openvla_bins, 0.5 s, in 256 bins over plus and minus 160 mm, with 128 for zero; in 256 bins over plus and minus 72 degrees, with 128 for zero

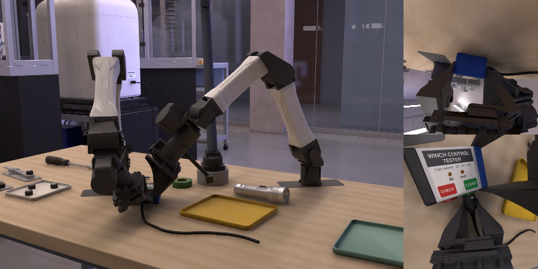R -150 173 1212, 49 74 46, 86 -48 -15, 23. L -118 154 1266, -66 74 12, 1 18 -98, 65. Camera 399, -1 -99 -17

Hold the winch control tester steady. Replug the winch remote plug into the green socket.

129 127 128 124 122 124 43 128 128 128 128 128 128 186
